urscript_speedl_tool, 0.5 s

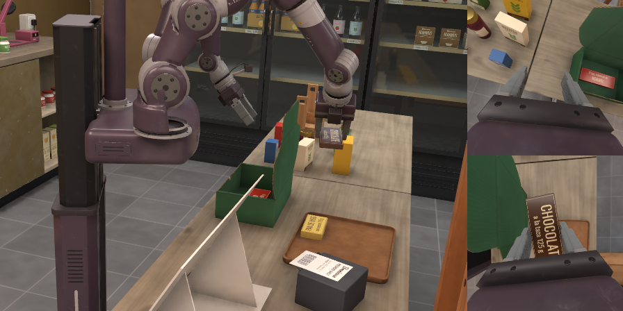R 276 414 1433, 8 85 52, 99 -1 -14, 57. L 83 492 1824, 63 77 -10, -16 0 -99, 70. Base. Camera 1510, 2 32 95, 100 -6 0

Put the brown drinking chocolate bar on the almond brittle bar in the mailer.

speedl(in_tool([0.142, -0.157, -0.097, -0.05, 0.01, 0.06]), a=5) # right
rq_move(156) # right
speedl(in_tool([-0.001, 0.000, 0.000, 0.00, 0.00, 0.00]), a=5) # left
rq_move(65) # left
set_base([0.000, 0.000, 0.000])
